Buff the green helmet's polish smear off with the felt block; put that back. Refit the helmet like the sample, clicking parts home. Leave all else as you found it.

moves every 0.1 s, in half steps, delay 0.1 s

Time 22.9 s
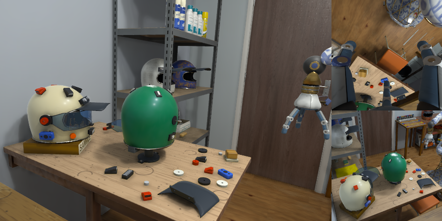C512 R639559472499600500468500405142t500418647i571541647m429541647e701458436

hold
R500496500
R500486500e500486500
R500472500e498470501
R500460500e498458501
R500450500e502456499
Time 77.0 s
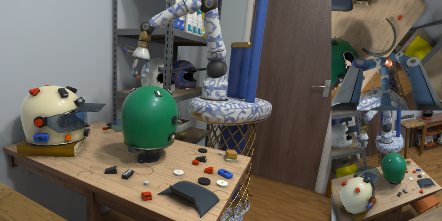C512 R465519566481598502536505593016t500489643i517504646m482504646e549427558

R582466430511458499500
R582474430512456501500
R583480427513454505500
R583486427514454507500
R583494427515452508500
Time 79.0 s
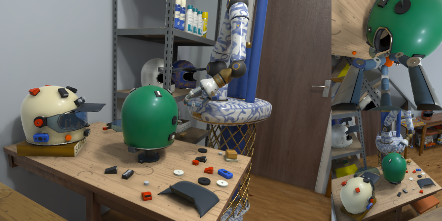C512 R529545506421560512441420509016t500489643i517504646m482504646e580432538

R502594486542476524500
R496598491544480523500
R489600496543484521500
R486594498541486520500
R487570500531490514500
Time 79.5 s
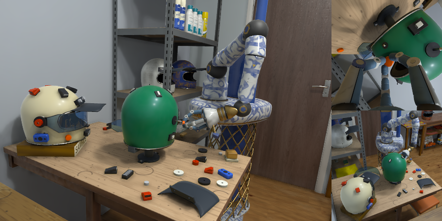C512 R528570503407535516462414465016t500489643i517504646m482504646e594465507

R492544502520494508500
R496520502
hold
hold
R496502500500500500500
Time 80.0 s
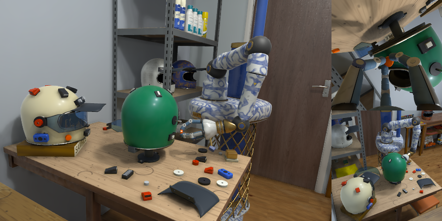C512 R526578503405527516469417454016t500489643i517504646m482504646e597482500

R490506498501500502500
R486508498500500504500
R484508499
R484506499499500503500
R486502498
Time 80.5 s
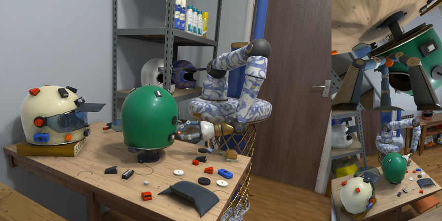C512 R523580503405525516470417454016t500489643i517504646m482504646e596484499

R491498500
R494498501
hold
hold
hold
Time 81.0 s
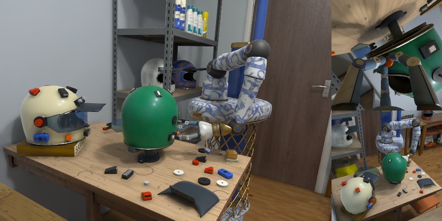C512 R522580503404524516471416454015t500489643i518503646m483502645e595485499

R496498500t500506497i478494489m521495490
R493496499t500515490i467488477m532489478
R491492500t500518487i462486470m536487472
R488490499t500515490i462488471m537490472
R486488498t500513492i462490472
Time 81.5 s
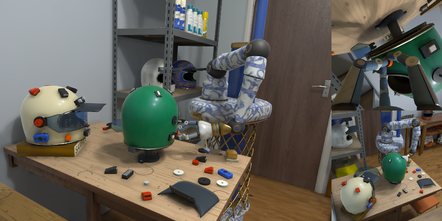C512 R521580503404525516471416454010t500495639i517499644m483498644e595485499

R482488495t500512493i463491473
R480488496t500509495i468494477m531495478
R482486495
hold
Rt500511495i468494476m532496477
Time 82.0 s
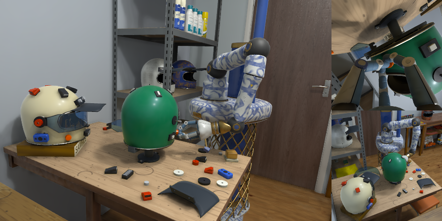C512 R521579503405526516470417454002t500498636i510493641m490492641e595483499

Rt500513495i467494475m533495476
hold
R482488495t500513494i468493475m532494476
R490494498t500505498i475497483m524498483
R498500501t500489506i494507497m506508497
R501500502t500477510i510517504m489518505
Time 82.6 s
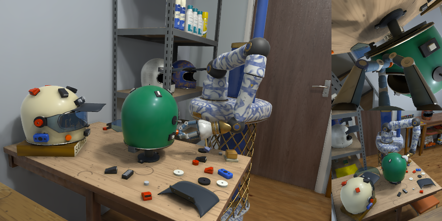C512 R521579503405525516470417454002t500499637i510492642m491491641e595483499

R505500502t500475510i513518505m487519506
R509500500m489517505
R509500500i509513504m491514504
R516500501i503508501m496509501
R521500501i500503500m500504500
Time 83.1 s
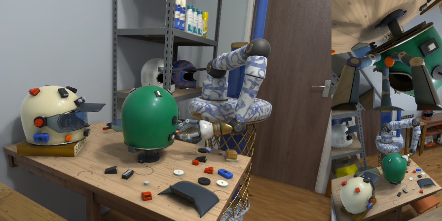C512 R523579503404524516471416454033t500475646i522510647m478510646e596484499

Rm501501500
Rm501499500
hold
hold
R507488497498500496500
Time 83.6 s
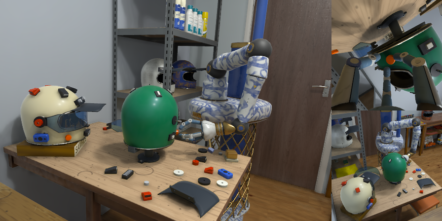C512 R525579503404524516471416454036t500475647i522513647m478513647e597484499

R516472492499500489500
R527446487499502479500
R537422485497504470500
R537406489495504462500
R533400495492506455500
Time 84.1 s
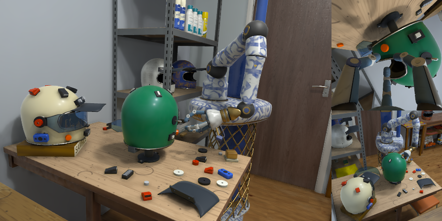C512 R532567500410541516456422456035t500475647i522513647m478513647e594466506

R522400505490510452500
R510404517488512451500
R497416530485514450500
R487426542483518450500
R476440551481520451500
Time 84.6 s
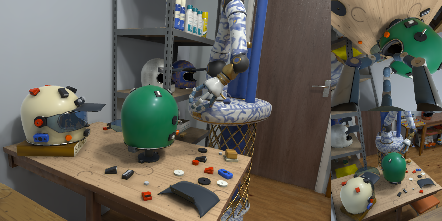C512 R537543504439578515422445469035t500475647i522513647m478513647e575431539

R467454560479520452500
R459468568478522453500
R451480574477524456500
R447498579478526458500
R446512581478526458500
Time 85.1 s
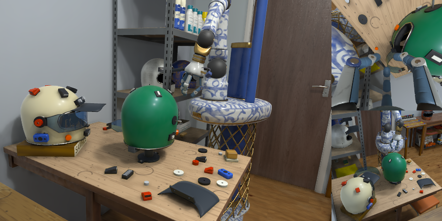C512 R527534521479598504402480495035t500475647i522513647m478513647e569422573

R446528581478526458500
R447542580478526459500
R450558577482524462500
R455568568483522464500
R462580560484520466500
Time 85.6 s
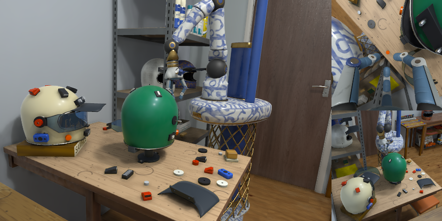C512 R514545542516598485404519519035t500475647i522513647m478513647e560423568

R468588553486520467500
R477594544489518468500
R487600537492516469500
R496604529494514469500
R503606521497512470500e389616491
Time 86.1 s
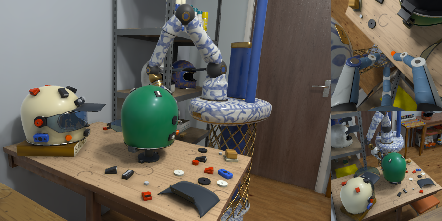C512 R508570554542586470419550530035t500475647i522513647m478513647e522444551

R508602512501510473500
R512594507502508477500
R511570504501506484500
R507544501502504490500
R504518500
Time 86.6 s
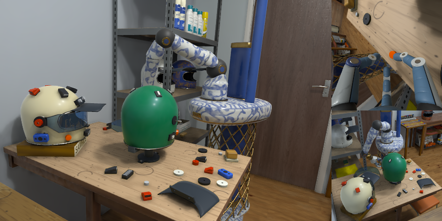C512 R510593556557575466434567536035t500475647i522513647m478513647e499472551

hold
hold
hold
R500500500
hold
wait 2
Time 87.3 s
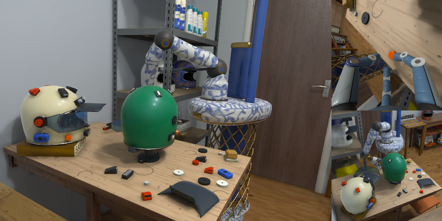C512 R511594556557575466435567536035t500475647i522513647m478513647e498475551

R501506497
R503512492
R507522488
R512530483500502500500
R515528486
R515520490
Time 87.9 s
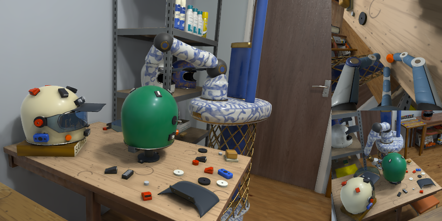C512 R512599554558574466435567537035t500475647i522513647m478513647e497478550

R509512496
R505506497
hold
Ri501503501m498503501
Rm498504501
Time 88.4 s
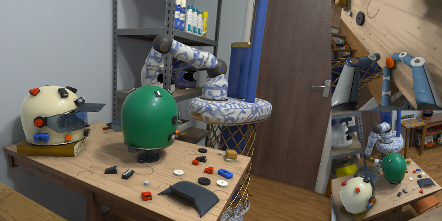C512 R514602553557575466435567537033t500475647i521511646m479510646e496480550

Ri502504501
Rt500503500i499502501m501502501
R502504499t500505500i496500501m505499501
Rt500505500i492497501m507497501
R501504497t500505500i496499501m504500501
Rt500505500i501503500m499503500
Rt500502499i496500498m505500498
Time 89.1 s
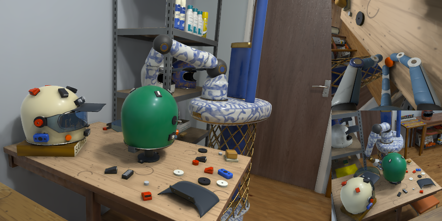C512 R514602552557575466435567537023t500481647i518508647m481507647e496480550

Rt500503498i492498497m509498497
Rt500506496i487495495m513495495
R500500500m513496495
R496496502
R494490505
